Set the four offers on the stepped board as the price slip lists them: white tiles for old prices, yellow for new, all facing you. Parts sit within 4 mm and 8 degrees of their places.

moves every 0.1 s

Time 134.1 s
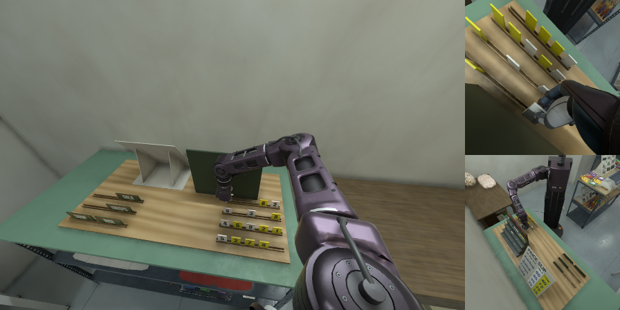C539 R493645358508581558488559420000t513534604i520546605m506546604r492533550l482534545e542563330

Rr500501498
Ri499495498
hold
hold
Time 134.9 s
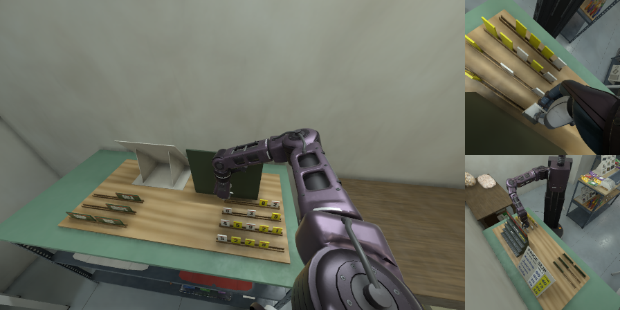C539 R493639356512583555482556419000t513533604i519546605m505546605r492535547l482535543e544560330

R495474485490530504500
R494473485490533505500
R494472485490535507500e515490497
R494471487491536508500e517490495
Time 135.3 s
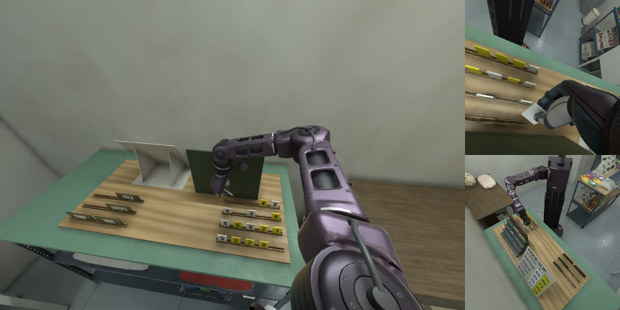C539 R491628350526591533442542430000t513533604i519546605m505546605r491535547l482535543e548557329

R495470490493536508500e521489493
R495469492494536508500
R494467495495536508500
R494465499497537508500
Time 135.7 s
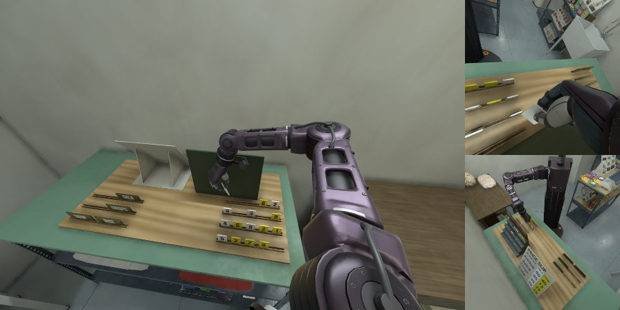C539 R489617346527596512412529463000t513533604i519546605m505546605r491535547l482535543e556553326

R494463504498537507500
R494461507499538506500
R493460512499538505500e508487495
R492461516500538504500e502483497
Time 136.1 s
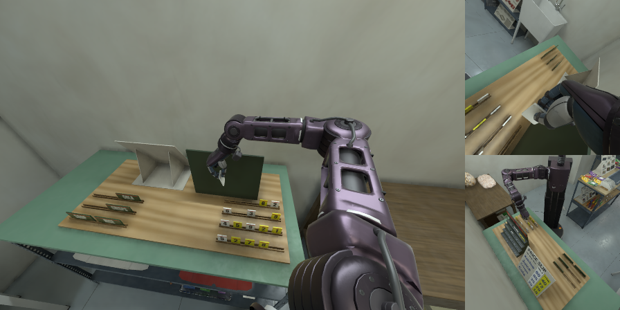C539 R486602349521598498403521511000t513533604i519546605m505546605r491535547l482535543e561549323

R491463522500538504500
R489465527500537503500
R488468533500538502500
R487472538500538502500
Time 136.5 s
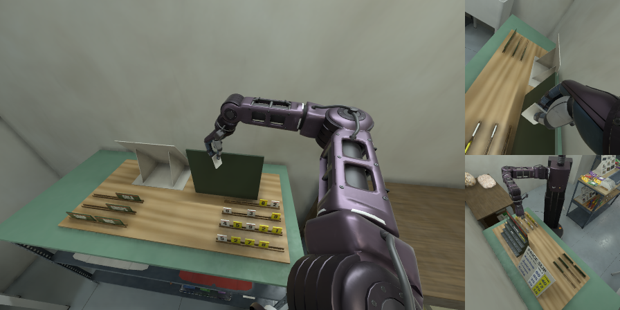C539 R482588359513599489420517557000t513533604i519546605m505546605r491535547l482535543e557543324

R487478542500538502500
R486484546500538502500e465486508
R487494548500537502500
R489505548499537501500
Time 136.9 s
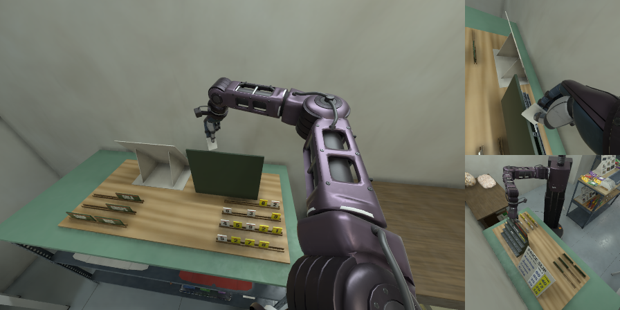C539 R477581377503599483458516589000t513533604i519546605m505546605r491535547l482535543e544538327

R494525543498536501500
R500543534497532501500
R508558519497525501500
R513564505497518500500t500507498i500496499m500495498r500501500e496526504
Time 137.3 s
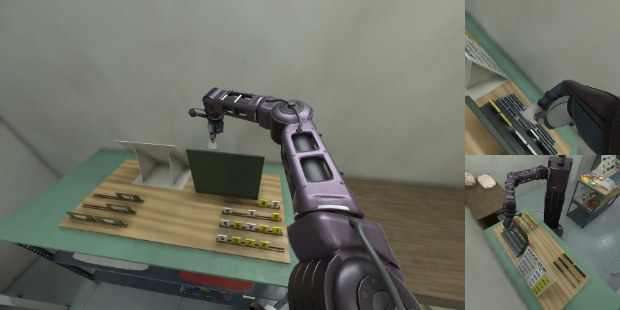C539 R477595390493598479498521598000t513533604i519546605m505546605r491535547l482535543e531544330

R515563496497511500500e504523502
R512554493498506500500
R508542493499503500500
R504529495499501500500
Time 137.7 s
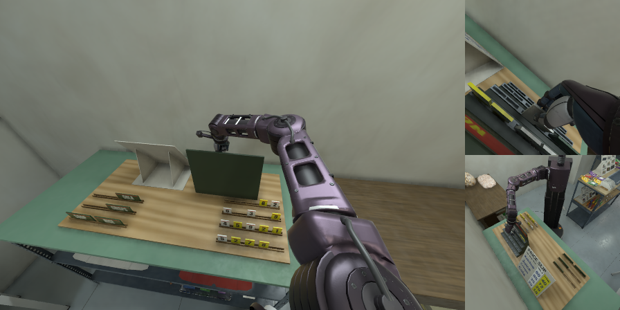C539 R481617389491597477509524597000t513533604i520545605m505545605r491536547l482535543e532552331

R502515496
R501505497500500500500
R500499498
hold
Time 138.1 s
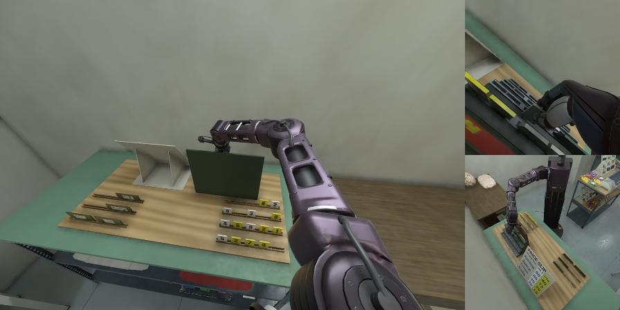C539 R482621389490597477510524597000t513533604i520545605m505545605r491536547l482535543e532554331

hold
R500499500
R500500502500501500500
R500500503500501499500
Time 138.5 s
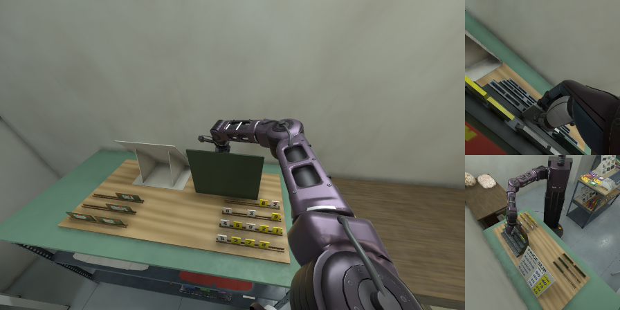C539 R482621390490597476510524596000t513533604i520545605m505545605r491536547l482535543e532555331

R500500504500502499500
R501500505
R501501505500502499500
R501501503
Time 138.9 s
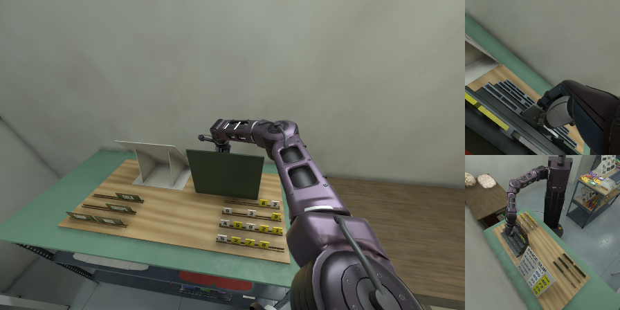C539 R482622392491597476513525596000t513533604i520545605m505545605r491536547l482535543e529556331

R500501500
R500502499
R500503499
R500504499
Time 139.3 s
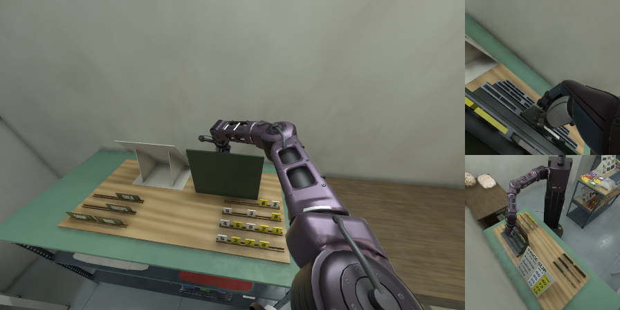C539 R482623392491597476513525596000t513533604i520545605m505545605r491536547l482535543e528556331

R500504498
R500503497
R500502495
R499502494
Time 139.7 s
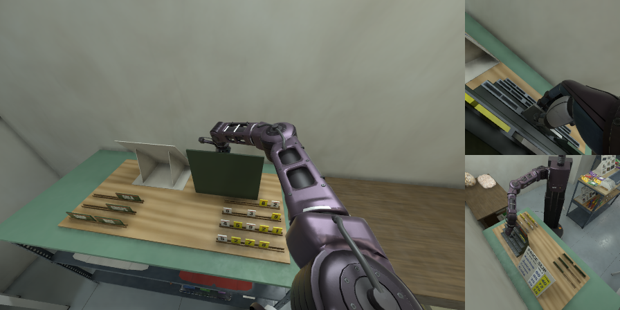C539 R482625391491597477513524596000t513533604i520545605m505545605r491536547l482535543e528557331

R499502493
R499502494
R499502494
hold
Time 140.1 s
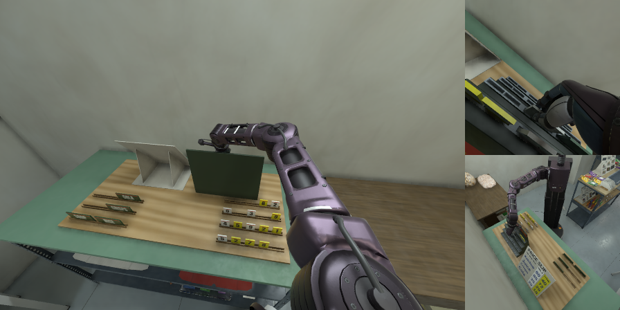C539 R482626390491597477513524596001t512532604i520545605m505545605r491536547l482535543e529557331

hold
hold
Rt501506498i499498499m500497498
Rt500501500i500499500m500499500
Rt500498500i500502500m500502500
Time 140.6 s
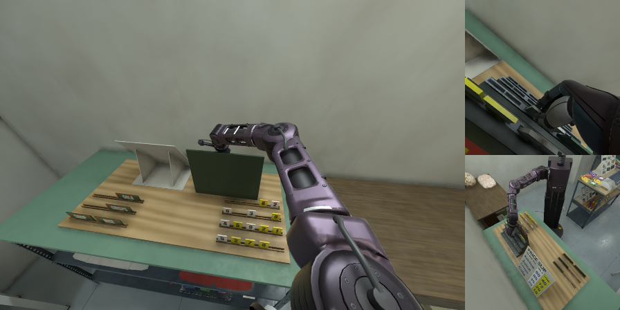C539 R482626390491597477513524596002t513531605i520546605m505545605r491536547l482535543e530557331

R500499498t500497500i500504500m500504500
Rt500494500i501507500m500507500r500500501l500500501
Ri500507500m500507500
Rr500498505l500498504
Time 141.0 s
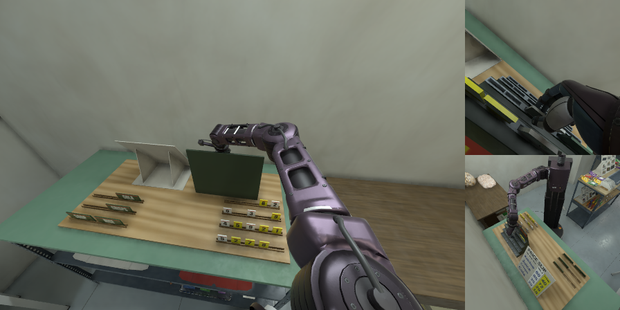C539 R482626390491597477513524596015t512525605i520553605m505553605r491535548l482535544e530557331

Rr500499503l500499503
R500496498
R500487499r500500502l501500501
R500475500500499500500l501500501
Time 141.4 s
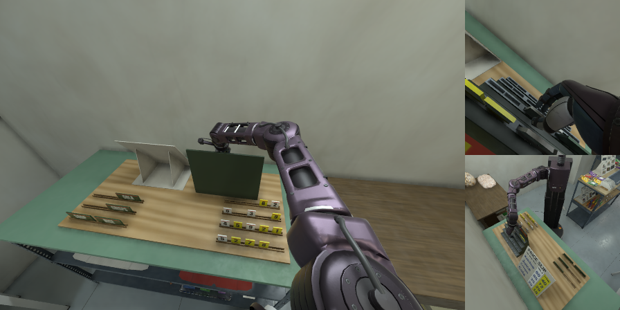C539 R482623390491597477513524596017t513525605i520554605m505554605r491534552l482533547e530556331

R501461501499495501500l500500501
R504449501499488501500r500500502l500500501e512477498
R507440499498479502500l500500501e516475497
R509438493497470503500r500500502l500500501e521477495
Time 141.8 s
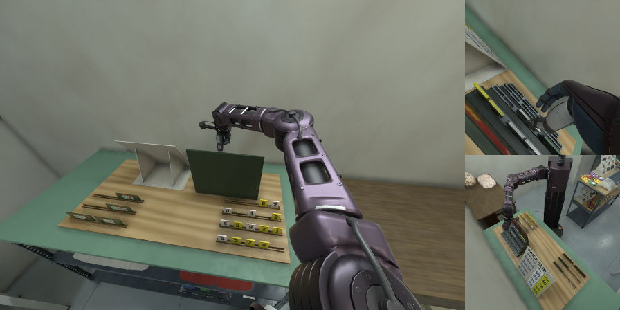C539 R484603390494596473493526596017t513524605i520554605m505554605r491534554l482533549e535548331

R510446483497465503500l500500501
R510459472498463502500
R509474462499462502500
R509486455499462502500
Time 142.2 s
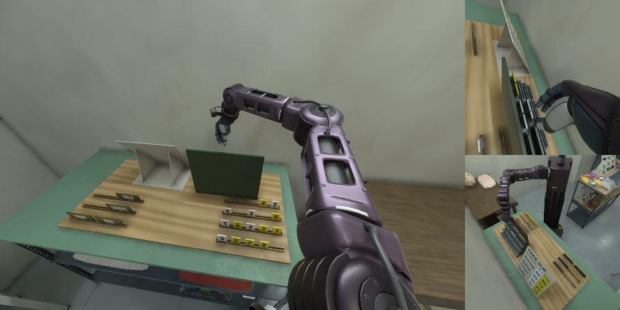C539 R488589379505596471447527581017t513524605i520554605m505554605r491534555l482533549e546543328

R509497450499462502500
R510505448500461503500
R510514447500461503500e532511488
R511522448499462502500i500501500m500501500e528511488
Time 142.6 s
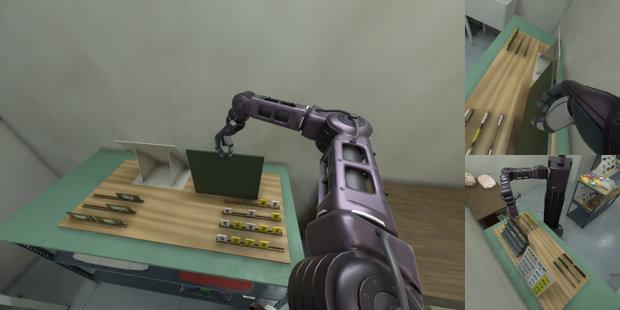C539 R492591360516596478413524544017t513524605i520554605m505554605r491534555l482533549e559547324

R511529451499462501500
R512534453499462501500
R513538456499462502500
R514541458500462502500
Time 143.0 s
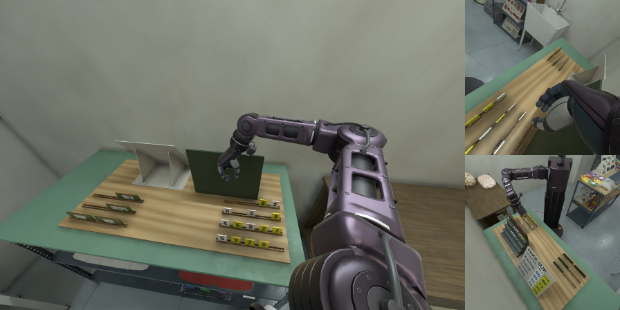C539 R498604343523597488403522495018t513524605i520555605m505555605r491534555l482533549e567552320

R514542460500462502500
R514543462500462502500
R515542465500462503500
R516540467501462504500e503509498
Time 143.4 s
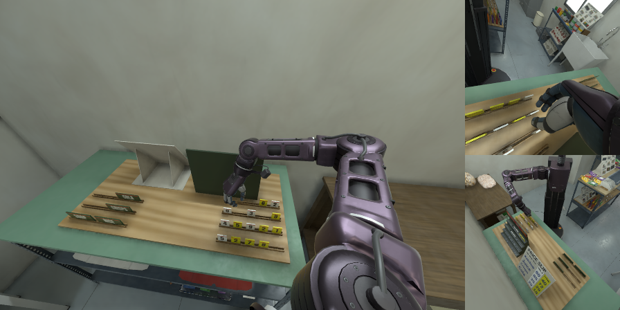C539 R503619331523597500414520453018t513524605i520555605m505555605r491534555l482533549e570557318

R516538469501462505500e501507499
R516537470500462505500
R516536472499463505500
R515536474499464506500
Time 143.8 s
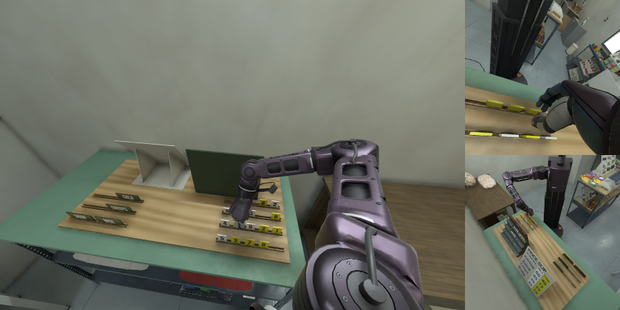C539 R509634320513599509447515417018t513524605i520555605m505555605r491534555l482533549e570561318

R514534478499467506500
R512531481498472505500
R508527487498480503500
R504521492499488502500
